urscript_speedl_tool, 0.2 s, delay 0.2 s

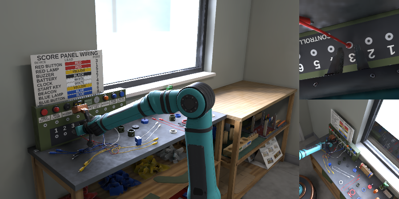R -398 584 1362, -66 40 63, -69 0 -72, 25. Camera 1508, 0 28 96, 100 -1 0

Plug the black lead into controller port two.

speedl(in_tool([0.004, -0.001, -0.052, -0.11, 0.12, -0.05]), a=5)
rq_move(198)
